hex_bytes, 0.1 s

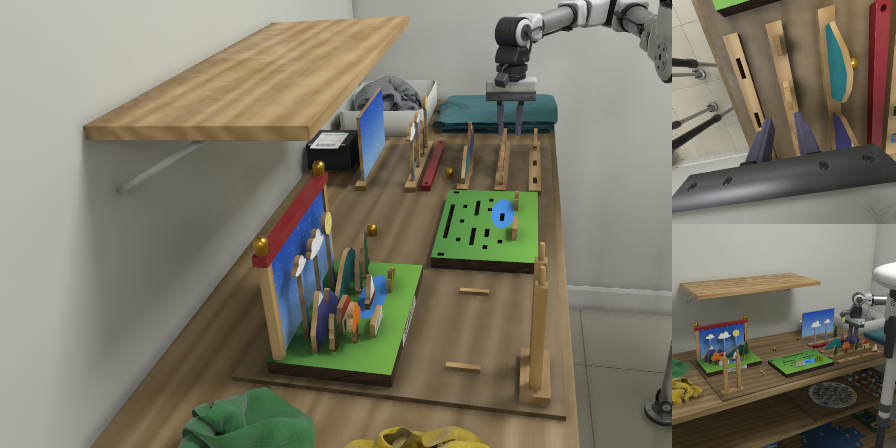R 364 520 1433, -3 100 -8, -96 -1 26, 28. Base. Camera 635, -4 45 89, 100 9 0

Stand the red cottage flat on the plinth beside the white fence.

6CD81E8017FE7CE800BE3800800800
